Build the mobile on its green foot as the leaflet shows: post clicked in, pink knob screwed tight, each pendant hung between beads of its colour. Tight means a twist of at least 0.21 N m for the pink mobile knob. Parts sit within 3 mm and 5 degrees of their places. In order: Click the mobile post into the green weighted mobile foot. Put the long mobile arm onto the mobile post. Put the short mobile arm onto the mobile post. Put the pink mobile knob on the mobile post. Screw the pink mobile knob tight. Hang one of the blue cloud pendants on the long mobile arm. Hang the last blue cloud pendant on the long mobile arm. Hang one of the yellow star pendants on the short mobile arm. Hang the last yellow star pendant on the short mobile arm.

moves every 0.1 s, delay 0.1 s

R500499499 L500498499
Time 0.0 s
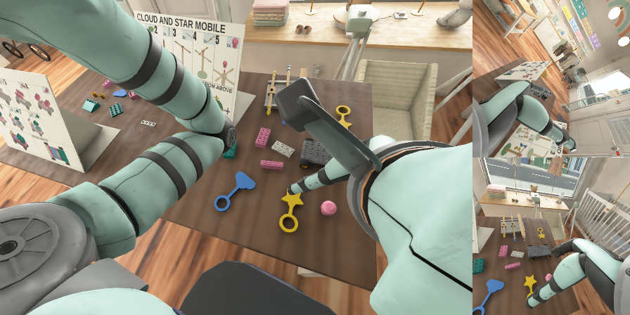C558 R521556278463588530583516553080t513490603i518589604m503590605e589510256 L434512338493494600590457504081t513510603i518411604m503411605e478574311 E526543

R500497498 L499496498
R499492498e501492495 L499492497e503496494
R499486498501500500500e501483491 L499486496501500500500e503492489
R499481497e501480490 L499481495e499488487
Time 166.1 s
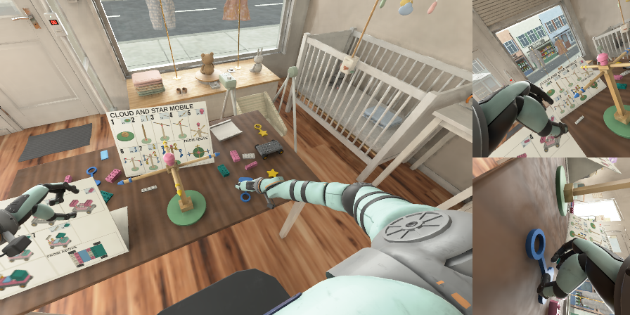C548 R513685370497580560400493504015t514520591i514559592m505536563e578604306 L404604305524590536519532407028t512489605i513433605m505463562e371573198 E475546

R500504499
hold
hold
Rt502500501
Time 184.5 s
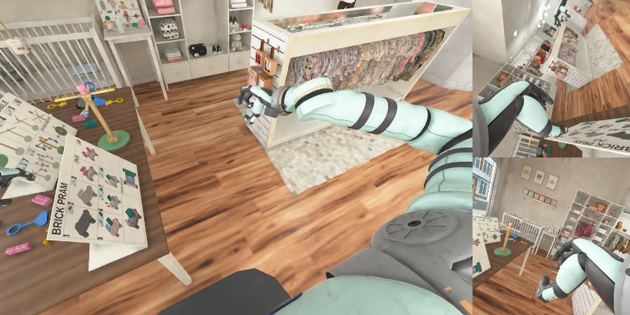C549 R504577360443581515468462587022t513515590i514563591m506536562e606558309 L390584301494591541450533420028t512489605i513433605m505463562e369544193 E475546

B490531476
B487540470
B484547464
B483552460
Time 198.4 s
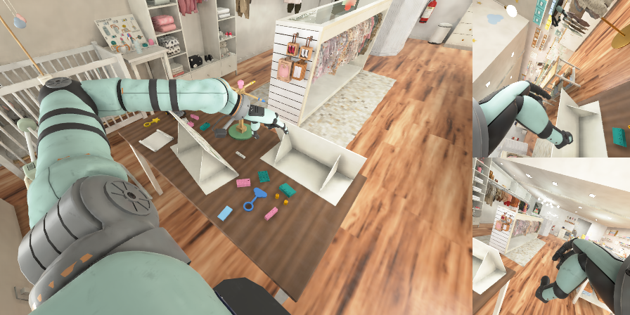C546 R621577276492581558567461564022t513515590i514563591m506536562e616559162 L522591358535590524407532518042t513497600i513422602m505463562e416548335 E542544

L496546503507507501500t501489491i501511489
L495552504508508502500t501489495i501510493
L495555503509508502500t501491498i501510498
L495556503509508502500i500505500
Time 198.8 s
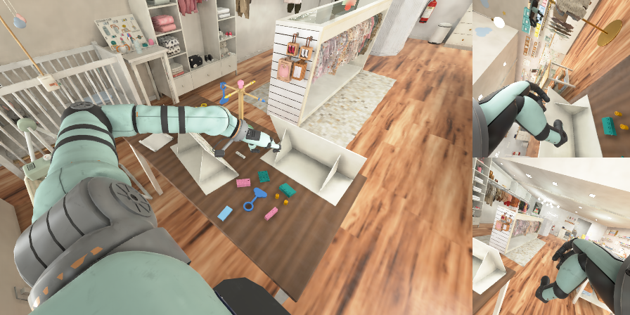C546 R621577276492581558567462564022t513515590i514563591m506536562e616559162 L521614360537588530409527533021t514484591i514436591m505463562e417564334 E542544

L495556504509508502500t500498500i500505500
L496556504509508502500t500501500
L496556504509508502500t500501500
L495556504509508502500
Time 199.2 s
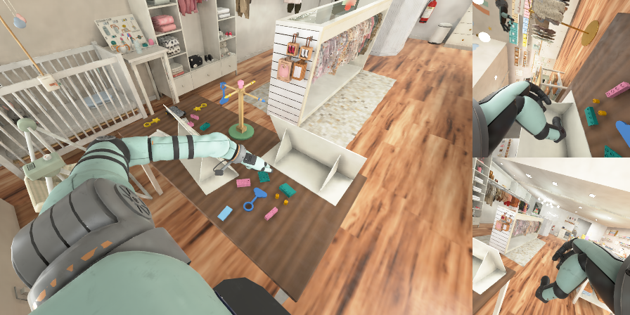C546 R621577276492581558567462564022t513515590i514563591m506536562e616559162 L519640363539585536414520547017t514482591i514441592m505463562e421585330 E542544

L495555504509508502500t500498499i500503499m500500499e516538485
L495556503509508502500t500499500i500501500m499500500e519535485
L496552503508507502500t500498500i500501500m499500500
L497544503507505502500i500499500m500500501
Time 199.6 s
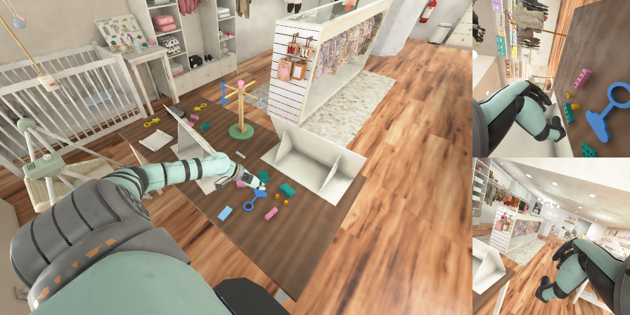C546 R621577276492581558567462564022t513515590i514563591m506536562e616559162 L518665364542581541420511560015t514481590i514442591m505464562e429601322 E542544

L498533502505503502500i500499500
L498520501503502501500
L499509500
L499502500
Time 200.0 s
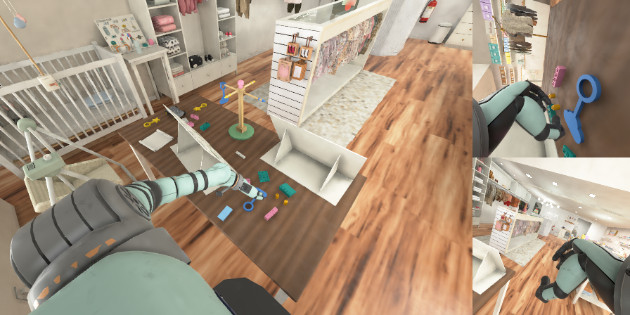C546 R621577276492581558567461564022t513515590i514563591m506536562e616559162 L517676365543579543423508563014t514480590i514442591m505464563e435608319 E542544

hold
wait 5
L500498500
hold
hold
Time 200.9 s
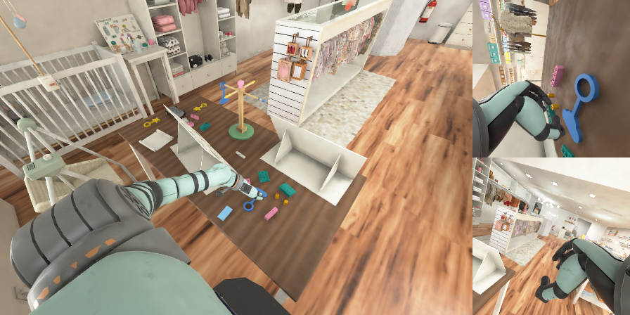C546 R621577276492581558567461564022t513515590i514563591m506536562e616559162 L517676365542580543423507563014t514480590i514442591m505463563e435607319 E542544

L499504501
L499510501
L499515501
L499517501501500501500
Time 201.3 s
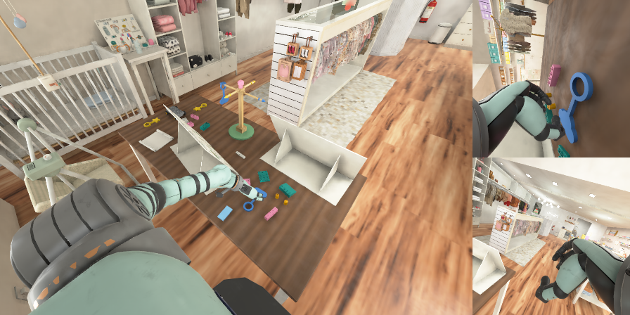C546 R621577276492581558567461564022t513515590i514563591m506536562e616559162 L517680366543580543423508563014t514480590i514442591m505463563e439610318 E542544

L499515501
L499511500
L500507499
L499504499
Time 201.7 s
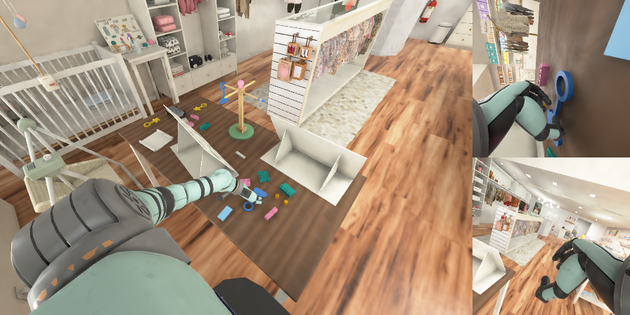C546 R621577276492581558567461564022t513515590i514563591m506536562e616559162 L517686366542580543423507563014t514480590i514442591m505463563e444612317 E542544

L499502499
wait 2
Lt501498500i500502500
Lt501496500i500505500
hold
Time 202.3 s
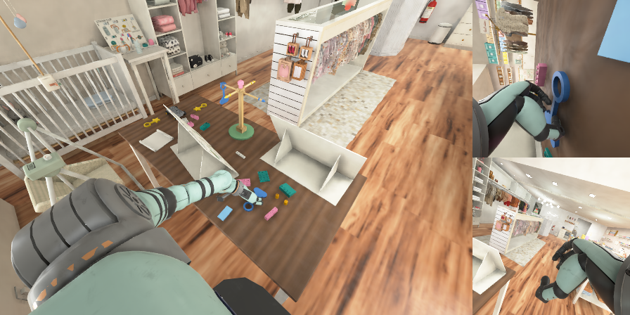C546 R621577276492581558567461564022t513515590i514563591m506536562e616559162 L517687366542580544423506563013t513479590i514443591m505463563e444612316 E542544

Lt501496500i500505500
Li500505500
Li500505500
Lt501498501i500505500
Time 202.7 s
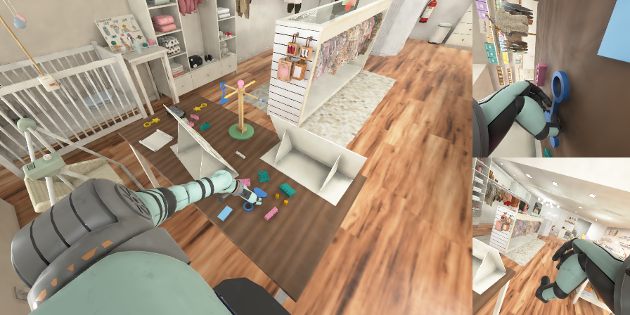C546 R621577276492581558567461564022t513515590i514563591m506536562e616559162 L517687366542580544423506563007t513475590i515448592m505464563e444612316 E542544

Lt501498501i501505500
Lt501497500i501505500
Lt501497500i501505500
Lt501496500i501505500
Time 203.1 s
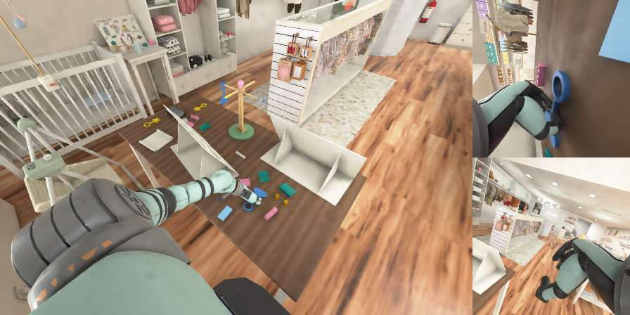C546 R621577276492581558567461564022t513515590i514563591m506536562e616559162 L517687366542580544423506563001t514472590i516453592m505464563e444612317 E542544

Lt501500499i500501499m500500499
Lt500497498i500503498m500500498
Li500504497m500500497
Lt501495499i501505498m500500497
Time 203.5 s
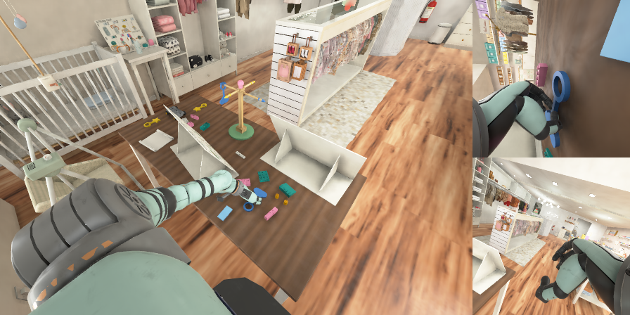C546 R621577276491581558567462564022t513515590i514563591m506536562e616559162 L517687366542580544423506563000t514472590i516454591m505463561e444612317 E542544

Lt501496499m500500497
Lm500500497
hold
Lm500500497
hold
L499499500
L499497500m500500498
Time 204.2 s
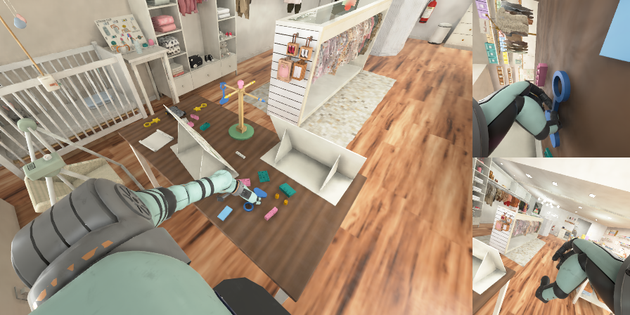C546 R621577276492581558567461564022t513515590i514563591m506536562e616559162 L517687366542580544423506563000t515471590i516455592m505463555e444612317 E542544

L499493500
L499490500t500497499i500503499m500499499
L499485499t500498499i500502499m500499501
L499480499m500500502
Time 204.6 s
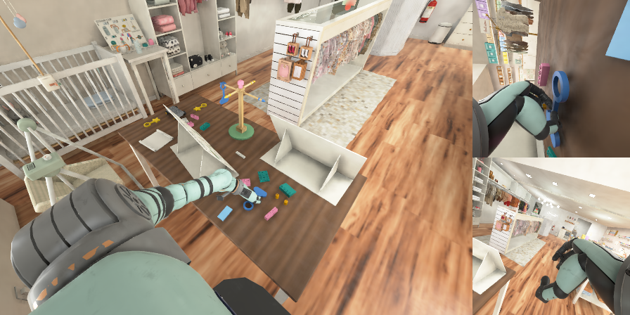C546 R621577276492581558567462564022t513515590i514563591m506536562e616559162 L517684366542580544422506563000t514471590i516455592m505463554e440611317 E542544

L500475498499499499500e484488508
L501469497497498499500m500500502
L503460494493496499500
L505453491488493499500
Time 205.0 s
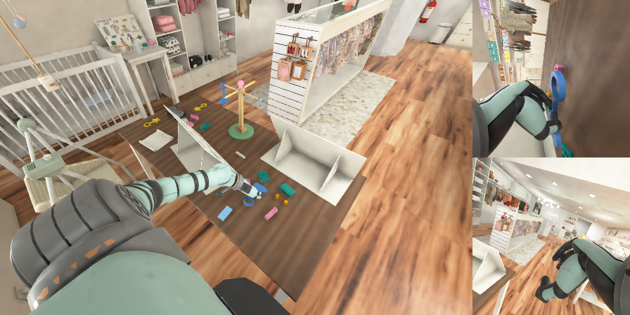C546 R621577276492581558567461564022t513515590i514563591m506536562e616559162 L517672365541581542421509560000t514472590i516455592m505463556e432603321 E542544

L507447487483489498500t500497499i500503498
L509443484481487497500i501504498m500500499e482462520
L509441483480487497500t501496498m500500498
L509441483480488498500t501495498i501504497
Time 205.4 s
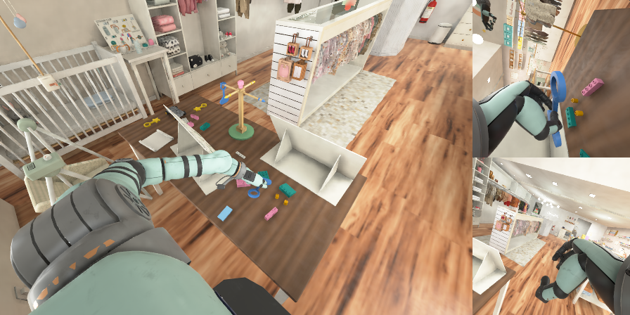C546 R621577276492581558567461564022t513515590i514563591m506536562e616559162 L521649359537589528412523541000t514472590i516455592m505463556e423586330 E542544

L509441483480488498500m500500498
L509441483480487497500i500505497
L510441483480487497500m500500498
L510441484480487498500e499455509
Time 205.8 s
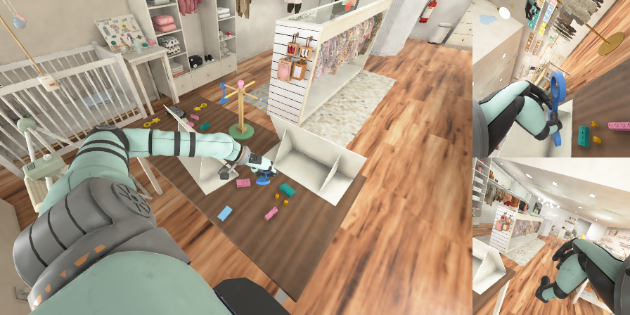C546 R621577276492581558567461564022t513515590i514563591m506536562e616559162 L524623351536593508407535514000t514471590i516455592m505463554e420566336 E542544

L509444484480488498500e501459506
L507450485482489498500
L505462488486491498500
L504475492491494498500
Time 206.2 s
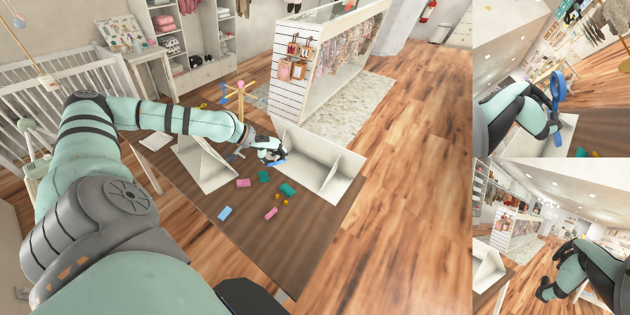C546 R621577276492581558567461564022t513515590i514563591m506536562e616559162 L528601344538592489408537487000t514471590i516455592m505463553e420550337 E542544

L502487496495497499500
hold
L500498499t501496499i501504499m500500501
Lt500497499i500503499m500500502
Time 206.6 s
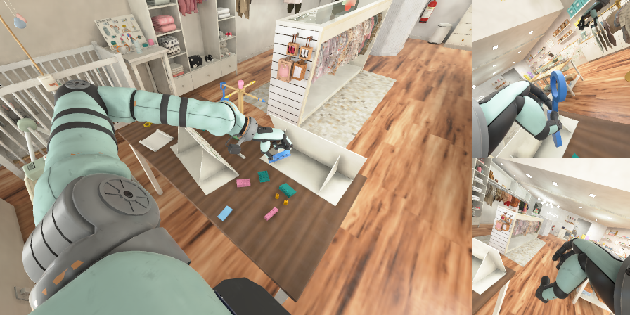C546 R621577276492581558567461564022t513515590i514563591m506536562e616559162 L529596343540590484409537481000t514472590i516455592m505463553e420549337 E542544

Lm500500503
Lm500500503 B500495504
Li501503498 B500487510
B500477517
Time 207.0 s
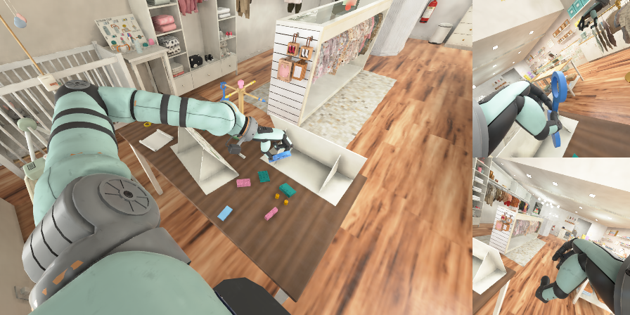C546 R621577276492581558567461564022t513515590i514563591m506536562e618559161 L529596342540590484409537481000t514472591i516455592m505463556e421549335 E542544

B499468524
B499460530
B500452535
B500445540
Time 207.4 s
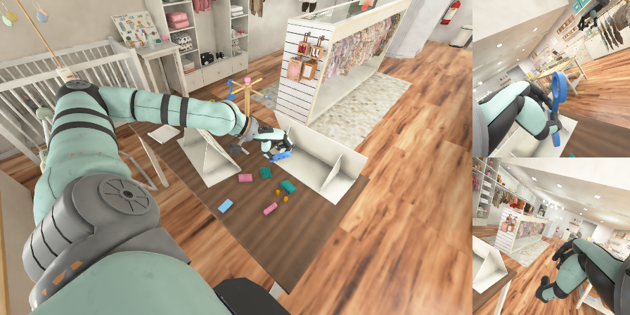C546 R622577275492581558567461564022t513515590i514563591m506536562e620559160 L530596342540590484409537481000t514472590i516455592m505463556e421549334 E542544

B500441544
B500437547
B501434550
B501433550
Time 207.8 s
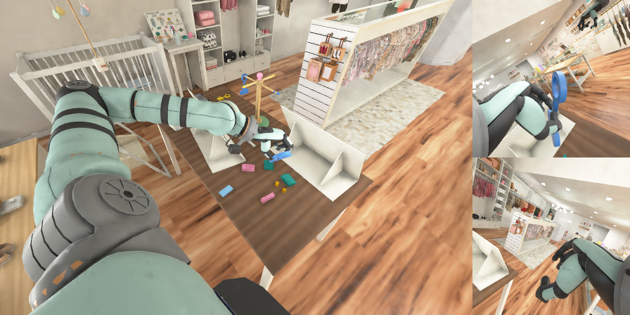C546 R622577276492581558567461564022t513515590i514563591m506536562e621559162 L529596343540590484409537481000t514472590i516455592m505463556e421549333 E542544

B500433549
B500434548
B501438546
B500443543
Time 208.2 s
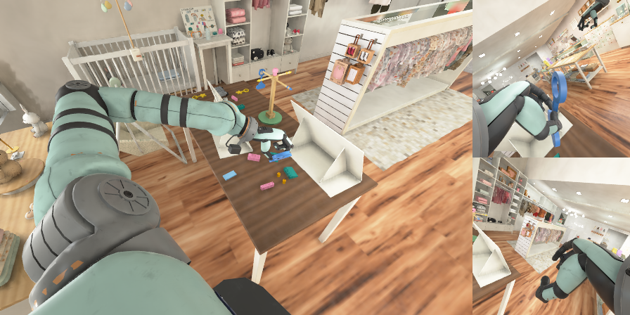C546 R621577276492581558567461564022t513515590i514563591m506536562e620559163 L529596343540590484409537481000t514472590i516455592m505463556e420549335 E542544

B500449539
B500455533
B500463527
B499472521
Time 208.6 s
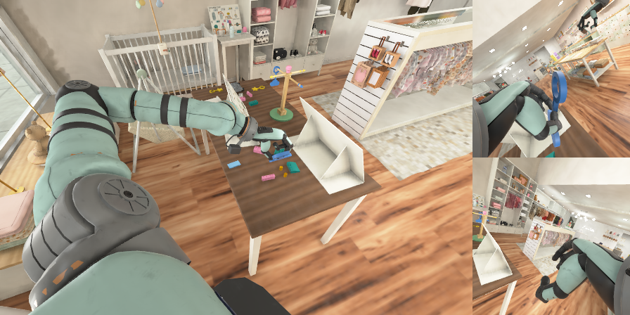C546 R621577276491581558567462564022t513515590i514563591m506536562e617559163 L529596343540590484409537481000t514472590i516455592m505463556e419549336 E542544

B499481514
B500490507
B502496504
B506494506
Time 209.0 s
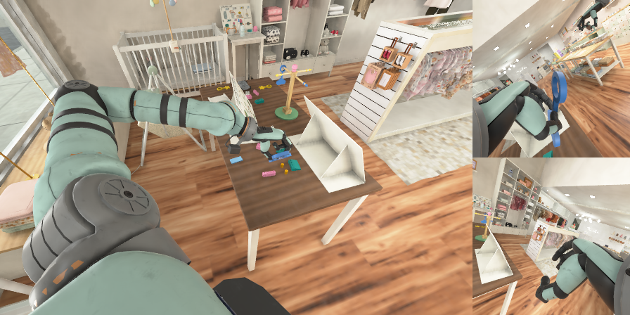C546 R621577276491581558567461564022t513515590i514563591m506536562e616559164 L529596343540590485409537481000t514472590i516455592m505463556e419549338 E542544

B512487512
B518480518
B524474524
B529469529
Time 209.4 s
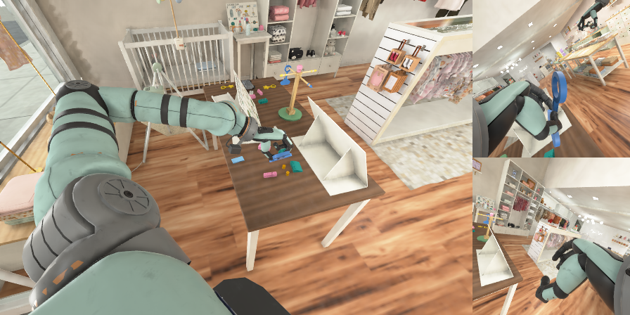C546 R622576276492581558566461564022t513515590i514563591m506536562e621559162 L530596343540590484409537481000t514472590i516455592m505463556e424549336 E542544

B534464533
B538459538
B541456541
B544454543
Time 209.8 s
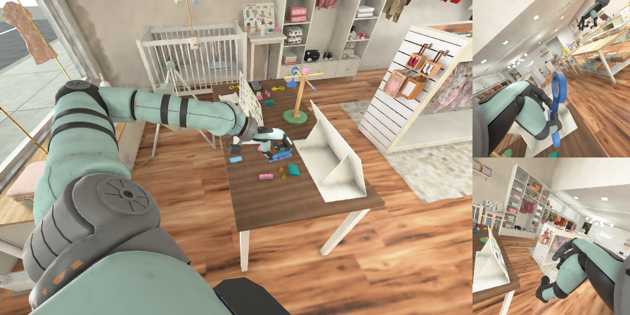C546 R622577276492581558567461564022t513515590i514563591m506536562e621559164 L529596343540590484409537481000t514472590i516455592m505463556e422549336 E542544

B546452545
B546451546
B547451546
B546452545
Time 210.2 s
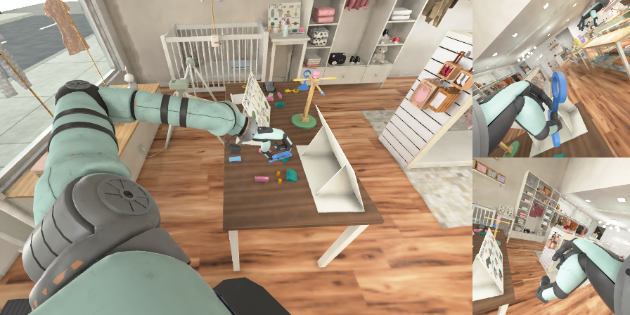C546 R621577276492581558567462564022t513515590i514563591m506536562e621559164 L529596343540590484409537481000t514472590i516455592m505463556e422549336 E542544

B544454544
B541456542
B538459538
B534463534
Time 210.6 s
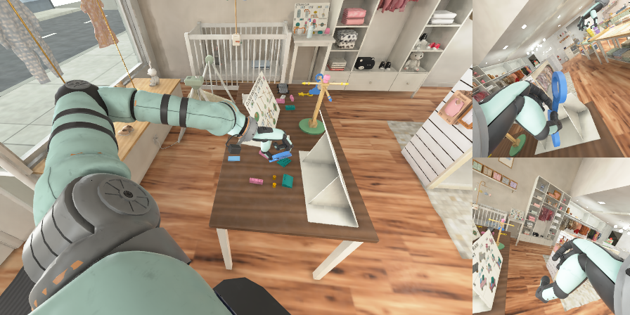C546 R621577276491581558567462564022t513515590i514563591m506536562e619559163 L529596343540590484409537481000t514472590i516455592m505463556e420549336 E542544

B529468529
B524474524
B519480519
B513486513
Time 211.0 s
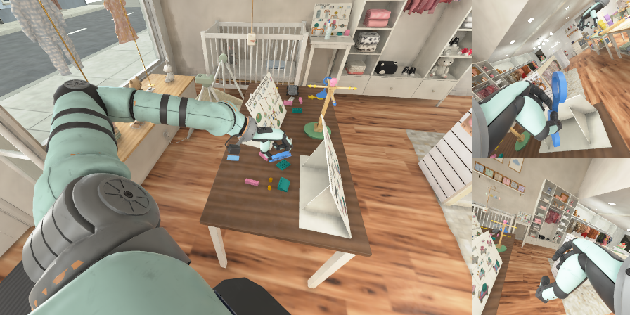C546 R621578276491581558567462564022t513515590i514563591m506536562e615559162 L528596343540590484409537481000t514472590i516455592m505463556e418549337 E542544

B506493506
B503496503
B504492507
B507484513
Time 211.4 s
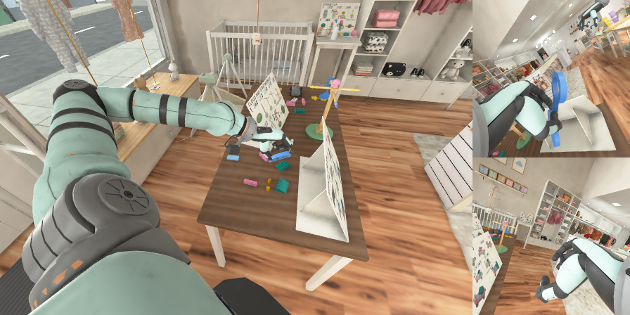C546 R621577276492581558566461564022t513515590i514563591m506536562e617559162 L529596342540590484409537481000t514472590i516455592m505463556e420548336 E542544

B511475520
B515467527
B519460532
Lt502497499m500500501 B523454537
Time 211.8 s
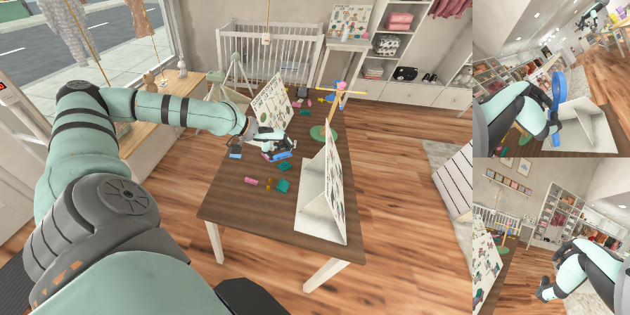C546 R622577276492581558567461564022t513515590i514563591m506536562e621559162 L530596343540590484409537481000t514472590i516455592m505463556e423549335 E542544

B525449542
B527445546
B529442548
B530440549
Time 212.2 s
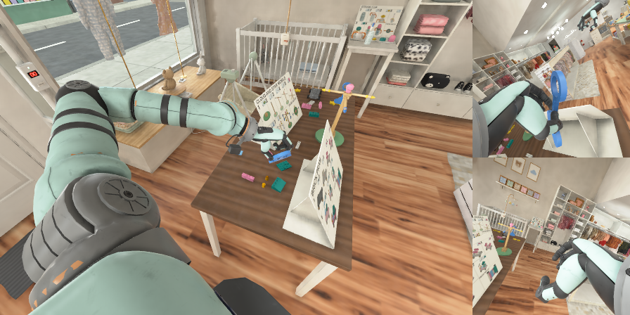C546 R622577276492581558567461564022t513515590i514563591m506536562e622559163 L529596343540590484409537481000t515472591i516455592m505463557e422549335 E542544

B530440549
B529441548
B528444546
B527447544
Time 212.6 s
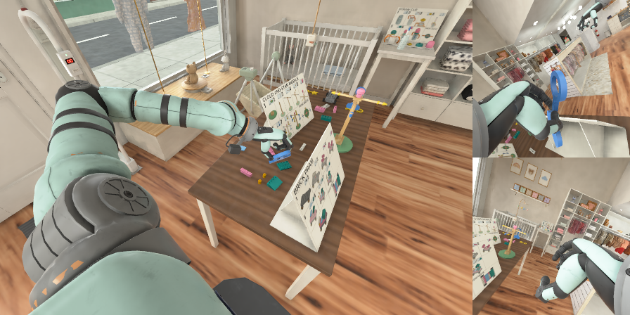C546 R621577276491581558567462564022t513515590i514563591m506536562e620559164 L529596343540590484409537481000t515472591i516455592m505463557e420549336 E542544

B524451540
B521457535
B517464529
B514471523
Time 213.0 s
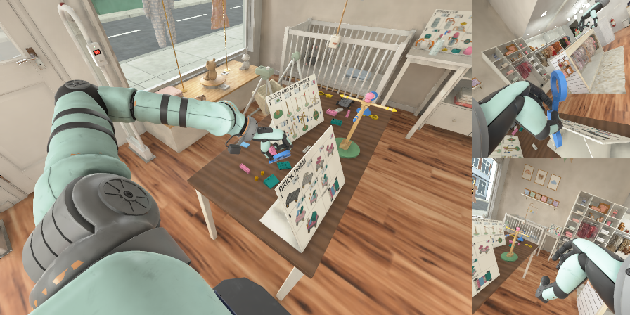C546 R621577276491581558567462564022t513515590i514563591m506536562e617559163 L528596343540590484409537481000t515472591i516455592m505463557e419549336 E542544

B510479517
B506488510
B502495505
B501494504
